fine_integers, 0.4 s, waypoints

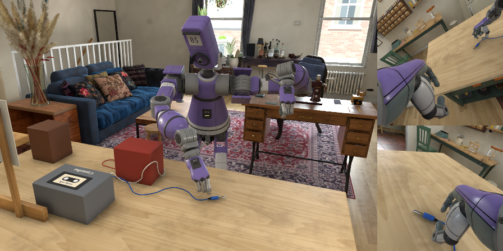R 708 43 36, -7 25 -96, 96 29 0, 13, tips 17 27 106, 17 67 108, 7 43 74, -10 40 66. L 399 352 243, 0 0 -100, -100 0 0, 13, tips 17 -27 107, 17 -67 108, 6 -43 74, -10 -40 66. Base. Camera 1676 81 646, -94 -11 -34, -12 99 0
70761,4336,3594,-17427,-23406,-2374,1349,1678,2666,10645,1720,6701,10787,666,4328,7359,-979,4031,6569,39880,35198,24256,22161,-22240,-8,1307,1678,-2690,10662,1725,-6690,10763,647,-4304,7395,-974,-4034,6550,0,0,0

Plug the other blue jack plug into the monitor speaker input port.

71487,5024,2794,-17464,-23477,-2431,1402,1676,2662,10646,1700,6691,10788,665,4365,7344,-979,4008,6555,39840,35165,24267,22169,-22280,7,1291,1655,-2681,10643,1714,-6676,10763,647,-4309,7410,-979,-4075,6514,-8,9,2
